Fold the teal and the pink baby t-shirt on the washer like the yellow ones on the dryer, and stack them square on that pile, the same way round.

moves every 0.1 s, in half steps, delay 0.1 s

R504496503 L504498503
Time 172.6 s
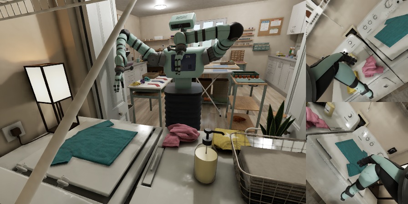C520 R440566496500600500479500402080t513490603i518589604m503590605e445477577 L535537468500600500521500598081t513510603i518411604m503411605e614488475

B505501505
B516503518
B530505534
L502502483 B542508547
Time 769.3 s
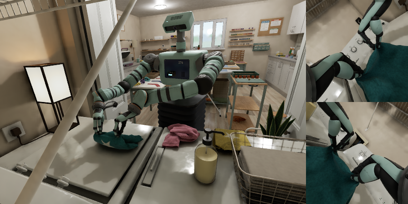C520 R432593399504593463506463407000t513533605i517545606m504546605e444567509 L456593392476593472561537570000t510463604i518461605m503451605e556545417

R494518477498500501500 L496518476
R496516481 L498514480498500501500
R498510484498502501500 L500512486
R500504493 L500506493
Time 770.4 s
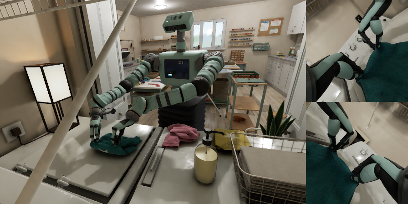C520 R430598393503592462506462408000t513533605i517545606m504546605e450563500 L455598386475593472561538569000t510463604i518461605m503451605e553548419

hold
hold
hold
R505494511 L505494511
R508492521 L508494521
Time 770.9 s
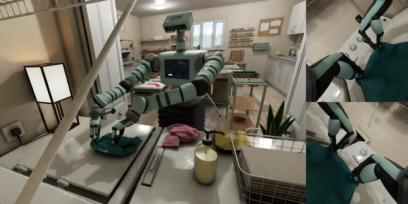C520 R430598393503592462506462408000t513533605i517545606m504546605e449564500 L455598386475593472561538569000t510463604i518461605m503451605e553548419

R509492530 L508494529
R510492535 L509492533e503498498
R511494536500498500500 L511492536
R512496538 L510494539499500498500
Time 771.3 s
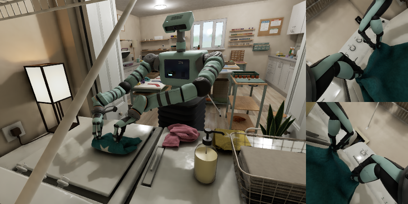C520 R432597399503592462506461408000t513533605i517545606m504546605e446568507 L456597392475592471561538569000t510463604i518461605m503451605e555548418

R513496542 L512496541
R512496545 L511496544
R513496547 L512496545
R512496548 L512496548e501506502
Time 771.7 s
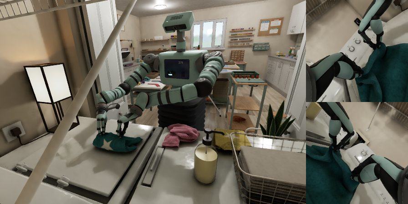C520 R434597407503592462507462408000t513533605i517545606m504546605e443573517 L458597400476593471561538569000t510463604i518461605m503451605e556550418

R513496550 L513498550e500506503
R513498550 L513500550500502500500e500510503
R513500550 L513502550
R513504550 L513504550
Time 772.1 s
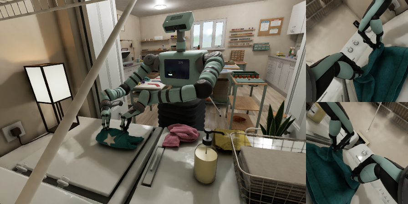C520 R436597418503592462507461408000t513533605i517545606m504546605e441577528 L460597411475592471562538569000t510463604i518461605m503451605e557552418

R513504550 L513504550
R512508548 L513508547
R512510545 L512508545e495514511
R513510542502502499500 L513510542500502500500
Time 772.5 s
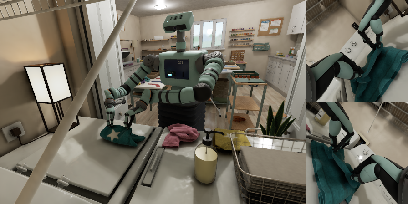C520 R438599429503592462507461408000t513533605i517545606m504546605e440580539 L462599422475592471562538569000t510463604i518461605m503451605e556557420

R510510539 L510512539
R508510536500500500500 L511512536
R510510532 L510510532
R511510529 L508510529
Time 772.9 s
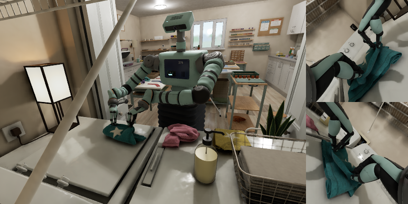C520 R440601438503592462506462408000t513533605i517545606m504546605e441582547 L464602430475592471562538568000t510463604i518461605m503451605e556561423

R508508526 L508508526
R507506520 L508506521
R505502511 L505502511
Le496494498
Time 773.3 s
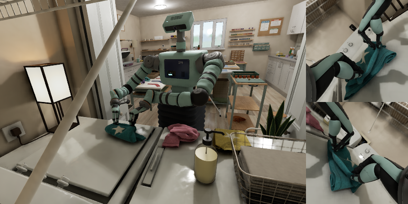C520 R441604443503592462506462408000t513533605i517545606m504546605e442583553 L466604436475592471562538568000t510463604i518461605m503451605e555564425

hold
hold
hold
L504496502
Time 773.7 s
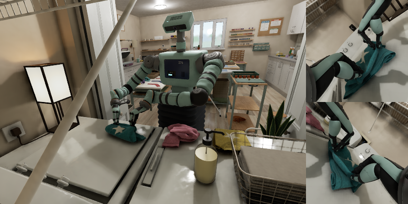C520 R441604443503592462506462408000t513533605i517545606m504546605e442583554 L466604436475592471562538568000t510463604i518461605m503451605e555564425

hold
R503498500
hold
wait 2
R502488496 L502488496
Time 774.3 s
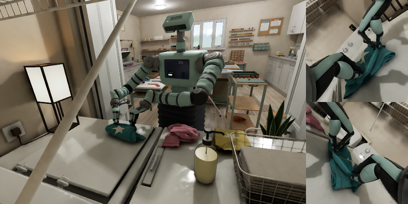C520 R441604443503592462506462408000t513533605i517545606m504546605e442583554 L466604436475592471562538568000t510463604i518461605m503451605e555564425

R500478490 L500478490
R498472487500502500500e496496481 L500474486
R498468484e497496478 L498470484
R499464481 L496466481
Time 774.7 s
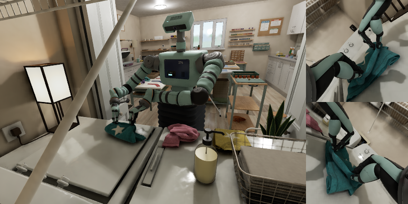C520 R441601442503592462505462408000t513533605i517545606m504546605e441582551 L465601434475592471563538568000t510463604i518461605m503451605e555562424

R498462480 L495462479
R495460479 L497458478
R496456476 L496458476e500470486
R496454473 L496456473
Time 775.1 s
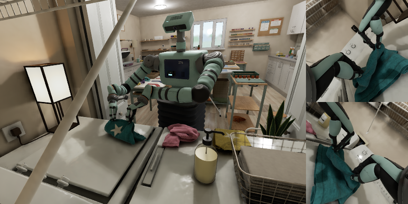C520 R440594437503592462505462408000t513533605i517545606m504546605e439579546 L464594430475593472563538568000t510463604i518461605m503451605e555558422

R495456472 L496456473
R495456472498500501500 L495456472
R495454472 L494456470498500501500
R495454472498502501500 L495456472
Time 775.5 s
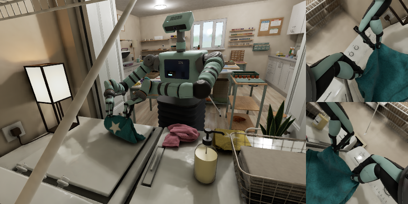C520 R438585431503592462505462408000t513533605i517545606m504546605e436575539 L462585424475593471563538568000t510463604i518461605m503451605e555551419

R495456472497502502500 L495456472498500501500e500466490
R495458472 L495458472
R493462473498500501500 L495462472497500500500
R494466475 L496466473
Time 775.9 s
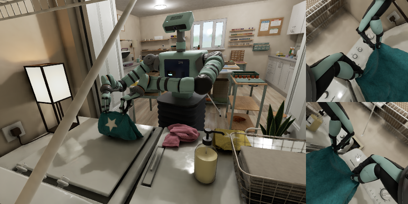C520 R436576424502592460505460408000t513533605i517545606m504546605e434569531 L460576417475592471562539568000t510463604i518461605m503451605e555545417

R496466476498500501500 L496466476498500501500
R498468480 L497468478
R497472482497500500500 L497472482498500501500
R498476484 L498476487
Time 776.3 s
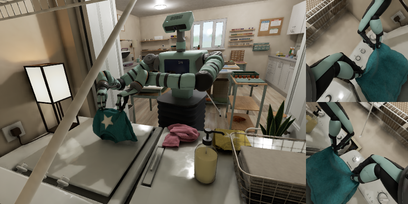C520 R434569419502592460505460409000t513533605i517545606m504546605e433565525 L458569411475592470562540567000t510463604i518461605m503451605e555541416

R498482487498500501500 L499482488498500501500
R500488493 L501488492
hold
hold
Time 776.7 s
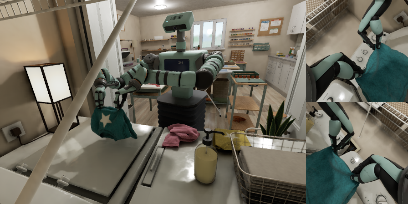C520 R433566416502591459505459409000t513533605i517545606m504546605e433563522 L457566408474591469562540567000t510463604i518461605m503451605e555539415

hold
hold
hold
hold
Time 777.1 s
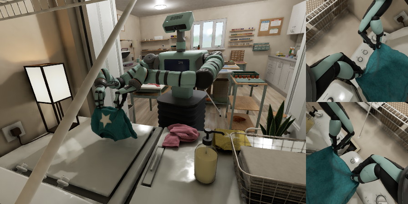C520 R433566416502591459505459409000t513533605i517545606m504546605e433563522 L457566408474591469562541567000t510463604i518461605m503451605e555539415

hold
hold
hold
hold
